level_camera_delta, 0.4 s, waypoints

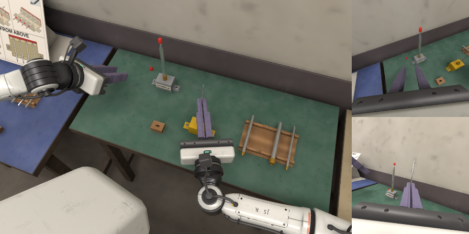R 46 627 386, -4 1 100, 100 0 4, 2. L -196 624 495, 41 71 57, 81 0 -59, 32. Camera 797, -4 87 48, 100 4 0

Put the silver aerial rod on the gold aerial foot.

R498509501502499500501 L500500500
